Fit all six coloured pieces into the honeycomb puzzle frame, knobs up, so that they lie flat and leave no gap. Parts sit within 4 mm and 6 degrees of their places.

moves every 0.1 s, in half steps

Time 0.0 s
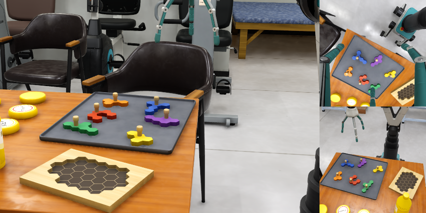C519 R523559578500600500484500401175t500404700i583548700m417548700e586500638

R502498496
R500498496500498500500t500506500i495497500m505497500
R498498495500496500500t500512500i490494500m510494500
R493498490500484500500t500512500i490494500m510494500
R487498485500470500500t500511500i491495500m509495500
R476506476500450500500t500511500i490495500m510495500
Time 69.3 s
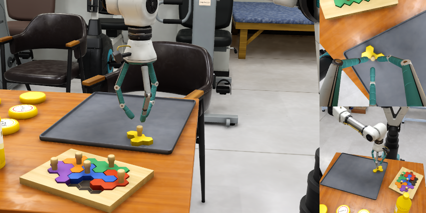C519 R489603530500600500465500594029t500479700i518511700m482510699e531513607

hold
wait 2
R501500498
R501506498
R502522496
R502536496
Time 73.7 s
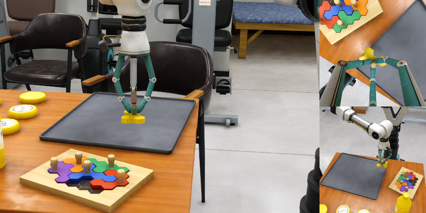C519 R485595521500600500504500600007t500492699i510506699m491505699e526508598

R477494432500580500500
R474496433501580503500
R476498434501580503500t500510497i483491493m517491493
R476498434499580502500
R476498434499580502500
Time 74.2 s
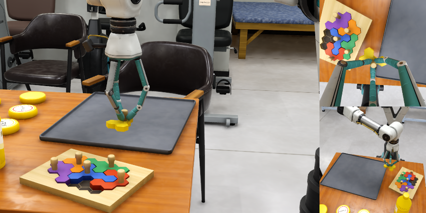C519 R480595506500600500559500581007t500492699i510506699m491505699e519506584

R477498432500580500500
R477498432500580500500
R475498431500580500500
R474498433499582502500
R474498433501580503500e484498431
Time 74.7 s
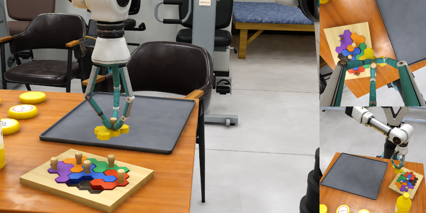C519 R474595492500600500594500533007t500492699i510506699m491505699e514506570

R476498434501580503500e485494427
R477498432499580502500
R477498432499580502500
R477498432499580502500
R476498434500580500500
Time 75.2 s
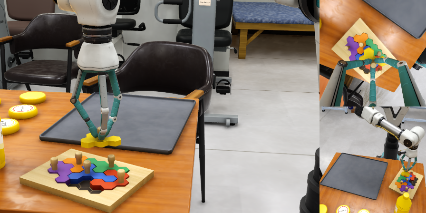C519 R469595478500600500597500474007t500492699i510505699m491505699e512506554

R476500434500580500500
R477502436500578500500
R478506439499574502500
R482516448499562502500
R485528460499546502500i482492493m517492493
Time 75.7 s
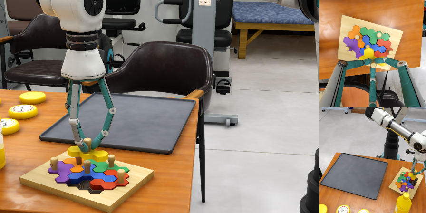C519 R464596464500600500568500426007t500492699i510505699m491505699e511509538

R494542475500528500500
R497552488500514500500
R501552494
R502546496
R503530499
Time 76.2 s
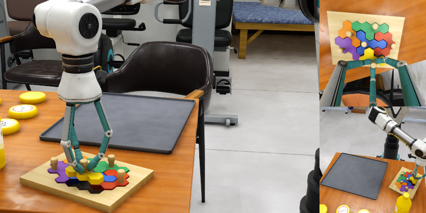C519 R462606461501600500557500418007t500492699i509506699m491506699e511515534

R502516501
R502506501
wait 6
R503496499
hold
hold
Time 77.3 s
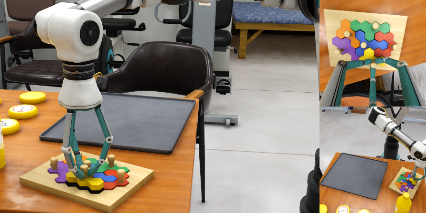C519 R463609461500600500558500418007t500492699i509506699m491506699e511516534

R503498499
R503502499
R501504498
R501508498
R501510498
R503512499
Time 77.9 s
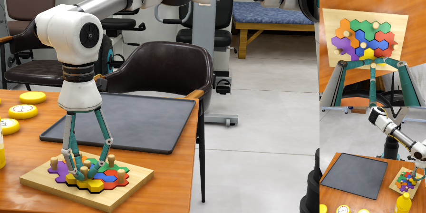C519 R462610461500600500558500418007t500492699i509506699m491506699e511517534

R502512501
R503510499
R502510501
R502510501
hold
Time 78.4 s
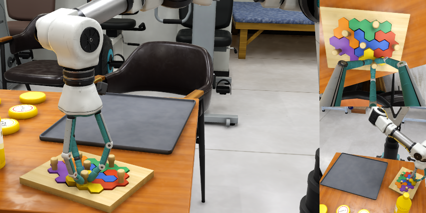C519 R462612461500600500558500418007t500493699i509507699m491506700e511518533

R502508501t500508497i482491492m518492492
R501498498
R502498501
hold
hold
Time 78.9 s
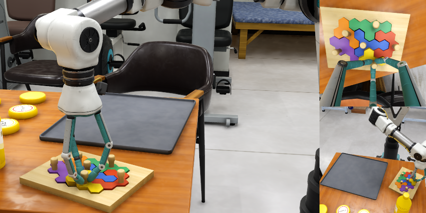C519 R462612461500600500558500418007t500493698i509507699m491507699e511518533

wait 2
Rt500507498
hold
R502500501498500499500
R501500503495500497500
R500502504491500496500
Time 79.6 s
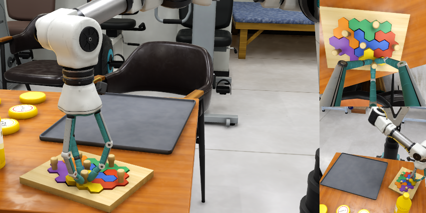C519 R462612462501600499558498418007t500493698i509507699m491507699e511518534

R500506504491500496500
R500508504491500496500
R500510504
hold
R501510503
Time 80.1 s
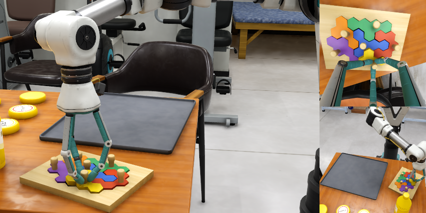C519 R462612462503600494558493418007t500493698i509507699m491507699e510520538

R502510501500500500500
hold
R503498499
hold
hold
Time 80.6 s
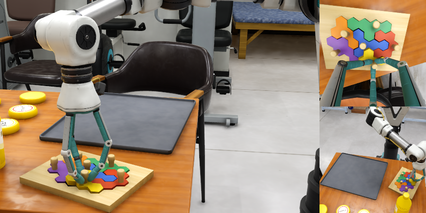C519 R462612462503600494558493418008t500493698i509507699m490507699e510520538

Ri482490492m520491492
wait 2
R500500500
R499500502498500499500
R498502504496502498500
R497506505493502497500
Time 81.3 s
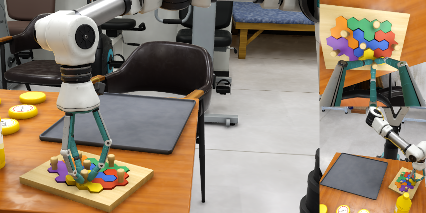C519 R462612462504600492557492418007t500493698i509507699m491507699e510520539

R499508506493502497500
R499510506493502497500
R500512504
hold
R501498498
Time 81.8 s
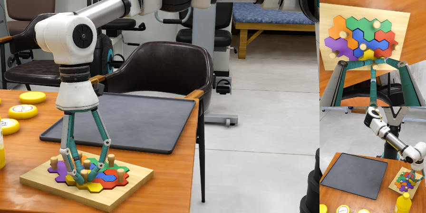C519 R462612462505599488556487418007t500494698i509508699m491508700e510522541

R503498499502500501500
hold
hold
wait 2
R500498500
R500496500
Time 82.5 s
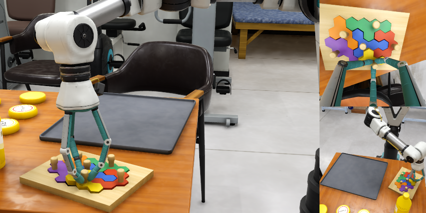C519 R462612462505599489556488418007t500494698i509507699m491507700e510521541

R500492500
R502486501498498499500
R501484503493500497500
R501486503486500496500i480491492m520491491
R499490506482502496500
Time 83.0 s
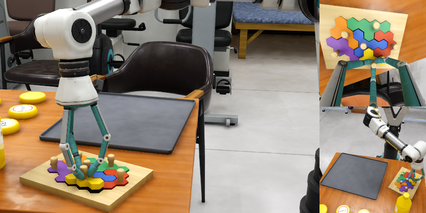C519 R462610463506599486556485419008t500492699i510506699m491507699e510521544

R499494506480500495500
R499496506484500497500
R502498501488500497500
R501498498
hold
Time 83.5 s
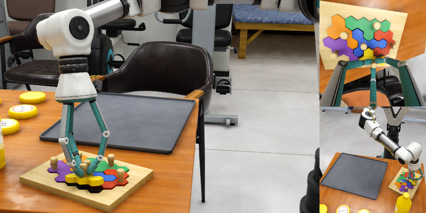C519 R462609463509597475555475421007t500492699i510506699m492507699e510524551

hold
Ri480493492m519490491
hold
hold
R503498499502500501500
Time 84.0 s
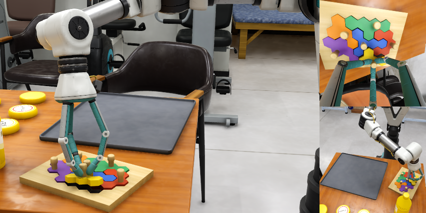C519 R462609463509596475555474421007t500492699i510506699m491506699e510524550

R504498497504502502500
R502500496507502503500t500505499i486495495m513493495
R503502495513502506500
R503502493517502506500i485494494m514493494
R506502492519504507500
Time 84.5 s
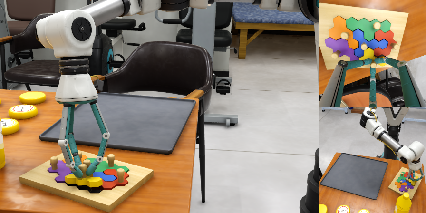C519 R462610463506598481555481419008t500491699i510506699m491506699e510522547

R504502491519504507500
R505502494517504506500
R504500495511502505500
R504500495507502503500
R501498498504500502500
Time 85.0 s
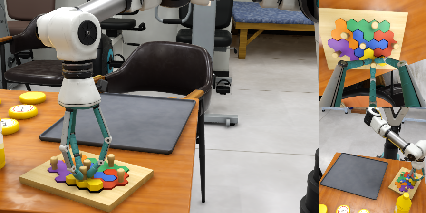C519 R462610463502600491553492416008t500491700i510506699m491506699e510519541

hold
R501498498
hold
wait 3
R504498497504500502500
R504500497505500503500
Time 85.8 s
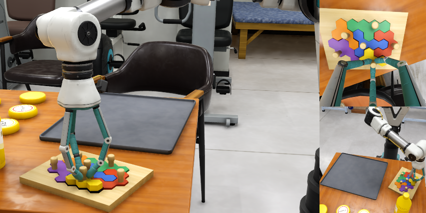C519 R462610463502600492553493416008t500491700i510506699m491506699e510519540

R504502495512498503500
R503506493514498504500
R503508493512498503500
R503510495
R503510499
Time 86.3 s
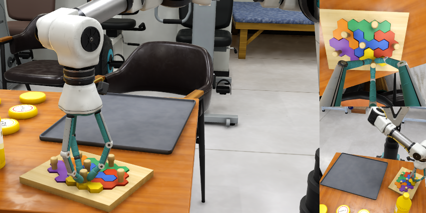C519 R462612462499600500554500416008t500491700i510506699m491506699e511518535

R502508501
hold
hold
hold
Rt500505498i489496496m510495496
Rt500502500i496499499m503498499
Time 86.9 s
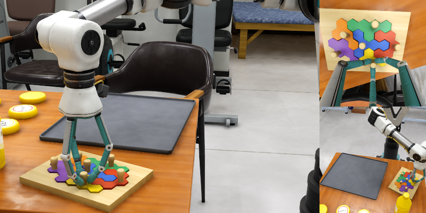C519 R462613462499600500555500416008t500491699i510506699m491506699e511519535

Rt500499500i501500500m499500500
Rt500498500i501501500m499501500
Rt500498500i502501500m499501500
Rt500498500i502501500m499501500
Rt500493500i504503500m496503500
Rt500490500i507504500m493504500
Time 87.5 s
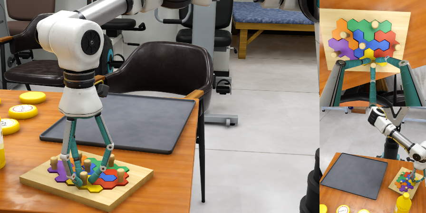C519 R462613462499600500555500416016t500487700i513508699m488508700e511519535

Ri505503500m494503500
hold
hold
R501494498
R501484498
R503462499
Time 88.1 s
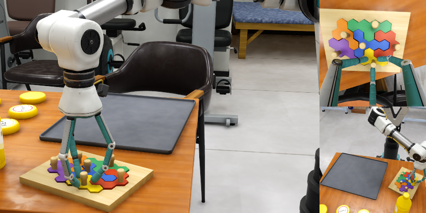C519 R462613462499600500555500416030t500479700i518511699m482511700e511518535

R504438500
R514416504
R527402513
R552398526
R574400539
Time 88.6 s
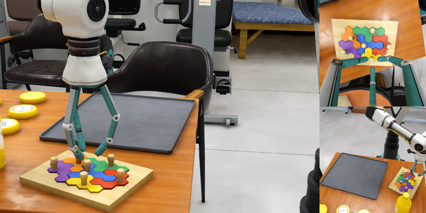C519 R466596464499600500555500416030t500479700i518511699m482511700e511507540

R586416547
R584436546501500498500
R565462535
R541482521
hold
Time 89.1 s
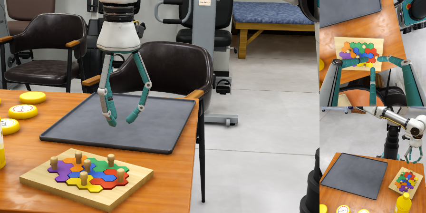C519 R481583473499600500555500416030t500479700i518511699m482511700e514496555

hold
R504498497
hold
hold
hold
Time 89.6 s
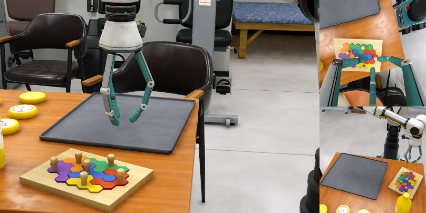C519 R482583473500600500554500416030t500479700i518511699m482511700e514496555

hold
hold
hold
hold
hold
